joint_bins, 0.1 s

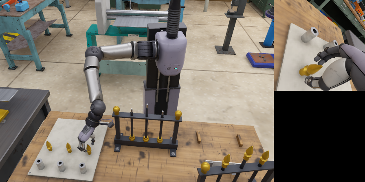R joints 125 73 29 92 57 48 -99, 499 -459 52, 0 0 -100, 71 -70 0, 36, tips 12 15 104, 20 63 105, 6 63 105, -8 34 56. Torso joints 828. Base. Camera 1177 -276 906, -79 6 -61, 7 100 0

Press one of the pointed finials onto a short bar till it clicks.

125 127 129 127 127 126 130 112 128 128 128 128 128 128 128 128 128 128 128 128 128 128 128 128
